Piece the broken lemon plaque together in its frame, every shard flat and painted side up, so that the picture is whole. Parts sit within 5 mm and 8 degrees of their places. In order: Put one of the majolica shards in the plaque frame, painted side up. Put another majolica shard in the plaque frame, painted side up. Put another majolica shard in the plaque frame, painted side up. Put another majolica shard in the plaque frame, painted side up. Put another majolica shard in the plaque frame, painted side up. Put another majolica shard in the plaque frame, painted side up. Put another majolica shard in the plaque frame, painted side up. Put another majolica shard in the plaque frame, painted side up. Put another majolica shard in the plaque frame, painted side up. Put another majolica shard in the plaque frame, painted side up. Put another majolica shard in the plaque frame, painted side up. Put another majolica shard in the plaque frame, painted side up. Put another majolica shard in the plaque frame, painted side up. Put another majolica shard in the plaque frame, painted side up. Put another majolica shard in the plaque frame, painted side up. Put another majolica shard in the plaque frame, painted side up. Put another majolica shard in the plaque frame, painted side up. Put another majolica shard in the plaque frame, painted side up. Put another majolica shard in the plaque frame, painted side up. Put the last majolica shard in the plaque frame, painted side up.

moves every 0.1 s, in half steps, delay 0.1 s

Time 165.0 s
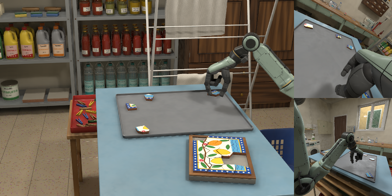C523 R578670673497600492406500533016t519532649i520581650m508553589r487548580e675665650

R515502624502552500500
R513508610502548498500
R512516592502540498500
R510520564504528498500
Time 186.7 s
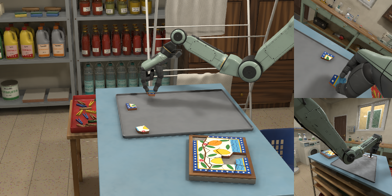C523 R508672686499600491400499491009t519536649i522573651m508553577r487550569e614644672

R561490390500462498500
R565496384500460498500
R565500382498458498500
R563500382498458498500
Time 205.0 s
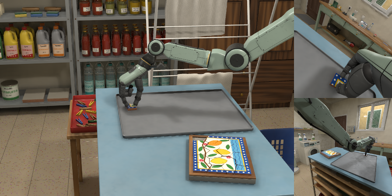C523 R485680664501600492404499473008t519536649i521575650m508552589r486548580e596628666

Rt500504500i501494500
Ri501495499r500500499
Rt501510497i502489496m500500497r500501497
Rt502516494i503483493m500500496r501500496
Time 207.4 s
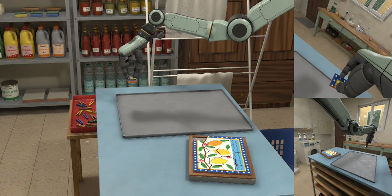C523 R485647664502600492404499473007t519537649i522572650m508554576r486552568e596596666

R500462500e500460500
R500466500e502462500
R502476500e502464500
R502488500
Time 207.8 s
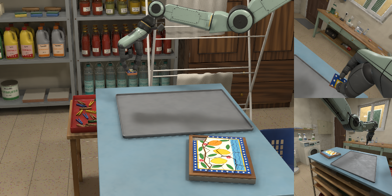C523 R485639664501600492404499473007t519537649i522572650m508554576r486552568e596587666

hold
hold
hold
hold
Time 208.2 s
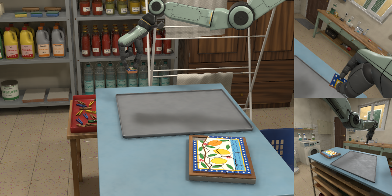C523 R485638664502600492404499473007t519537649i522572650m508554576r486552568e596585666

R508502492500508500500
R517506480500514500500
R533516461500524500500
R543522449500534500500
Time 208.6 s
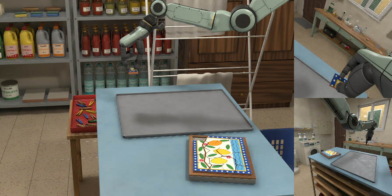C523 R487638662501600492402499478007t519537649i522572650m508554576r486552568e599588664

R554528437500542500500
R560528430500548500500
R562532426500550500500
R562532424500550498500
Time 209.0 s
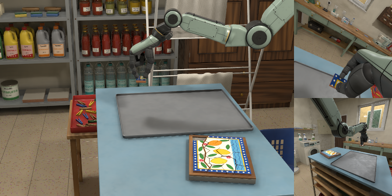C523 R498644650498600491400499509007t519537649i522572650m508554576r486552568e614603653

R562532426500550498500
R562532426500550498500
R562532424500550498500
R564532424502552498500
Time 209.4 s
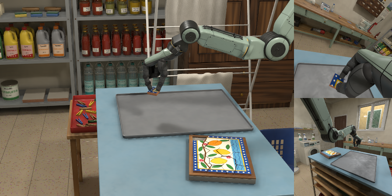C523 R512651634495600492411499546007t519537649i522572650m508554576r486552568e627610643

R566534422502552498500
R566536418500554498500
R568536416500556498500
R570536414500556498500
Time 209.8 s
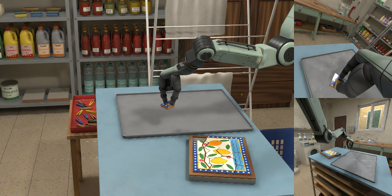C523 R526658617492600494436499577007t519537649i522572650m508554576r486552568e632612633

R572536414500556498500
R570534414500558496500
R566532420500554496500
R558524428500548496500
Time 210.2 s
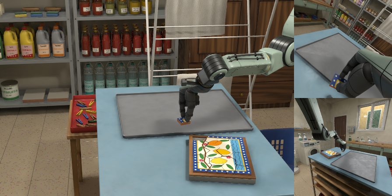C523 R542666599490599498475500597007t519537649i522572650m508554576r486552568e630607620

R547518447498536496500
R531514465498524498500
R518512484500512498500
hold
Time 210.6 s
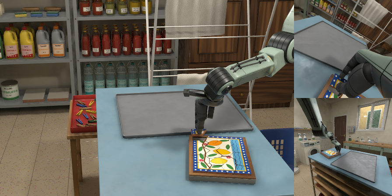C523 R552671587490599501503500600007t519537649i522572650m508554576r486552568e627601611

R500500498
R498498500498500498500
R500500500
hold
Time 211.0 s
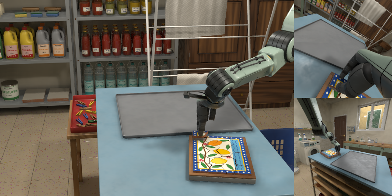C523 R553671586491600500504500600007t519537649i522572650m508554576r486552568e626600610

R502500500500504502500
R502502502500508504500
R502504502
R500506500
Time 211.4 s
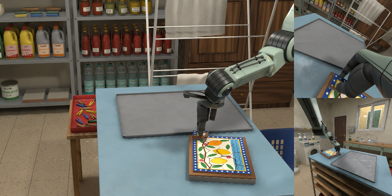C523 R553672586489599501508500600007t519537649i522572650m508554576r486552568e626600609

R500506500
R500508500500502500500
R500510500
R500510500
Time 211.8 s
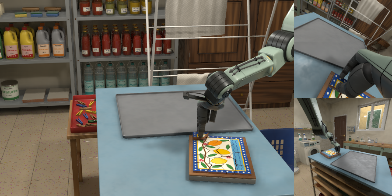C523 R553673586489599501509500600007t519537649i522572650m508554576r486552568e625600609

R500510500
R500508500
R502506500
hold
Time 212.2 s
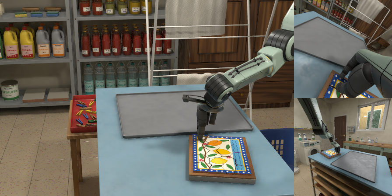C523 R553676586489599501509500600007t519537649i522572650m508554576r486552568e624599609

hold
hold
Rt502516495i502485494m500500501r500499501
Rt501509497i500493497m500499506r500498505
Rt500501499i499502499m499499510r500497508
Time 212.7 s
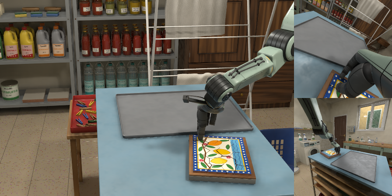C523 R553676586489599501509500600007t519537649i522572650m509554576r486551568e625599609

Rt500499500i499504500m499499511r500499506
Rr500499507
hold
R500492500m500500502
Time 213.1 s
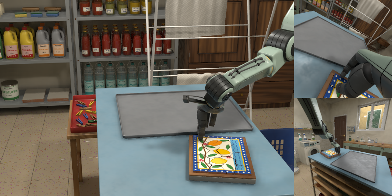C523 R553676586489599501509500600009t519536649i521576650m508552588r486549578e625599609

R500480500t501499500
R494472502t501496500i500504500
R484472504t500492500i499507500
R468468511t500490500i499510500
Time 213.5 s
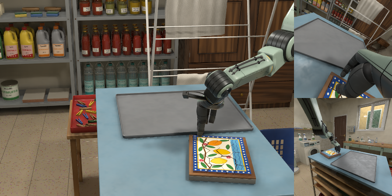C523 R552671587489599501509500600013t520534649i521578650m508552590r486549579e625600609

R448458515t500489500i499511500
R429442522500500498500t500489500i499511500
R413424526t500489500i499511500
R415424526500500498500t500489500i500510500
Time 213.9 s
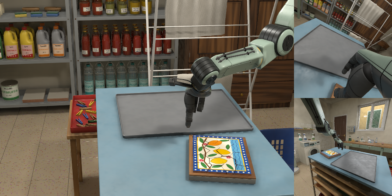C523 R539661590490600501509500600033t519520649i519592650m508553590r486549579e618594609

R427434522500500498500
R444450517500500498500
R464468511
R484484504
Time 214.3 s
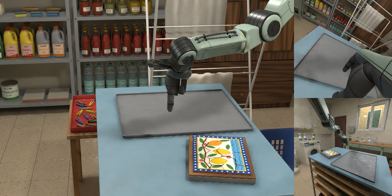C523 R525648595492600500509500600046t519512649i520600650m508553590r486549579e604581608

hold
R500498500
hold
hold
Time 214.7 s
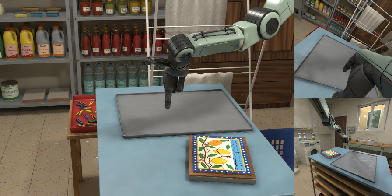C523 R523646595492600500509500600046t519511649i520600650m508553590r486549579e603579608

hold
hold
hold
hold
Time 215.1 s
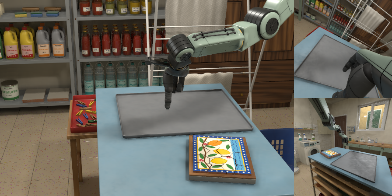C523 R523646595492600500509500600046t519511649i520600650m508553590r486549579e603579608

hold
hold
hold
hold
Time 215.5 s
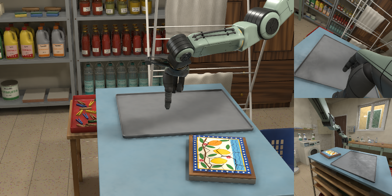C523 R523646595492600500509500600046t519511649i520600650m508553590r486549579e603579608

done
